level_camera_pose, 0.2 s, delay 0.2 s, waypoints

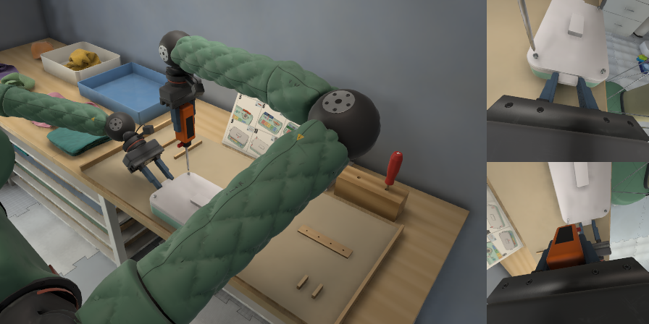R -155 570 952, 1 100 -1, -63 0 -78, 42. L -225 749 923, 64 57 -51, -63 0 -78, 36. Camera 802, 1 59 81, 100 -1 0
R461643488501600499437500422042 L444687481564557449437500422036

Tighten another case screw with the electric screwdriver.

R461646488501600499437500422032 L444687481564558449438500422026
